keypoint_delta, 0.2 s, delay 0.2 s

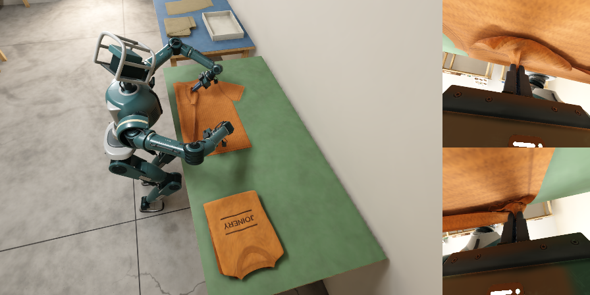R -100 1102 830, -80 56 -22, 26 0 -97, 4. L -144 1090 1311, -74 65 -18, 24 0 -97, 4. Base. Camera 1943, 3 80 60, 100 -3 0

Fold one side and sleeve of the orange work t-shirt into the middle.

R500503497499498497497498506 L493504498498498506500498497 B500500500
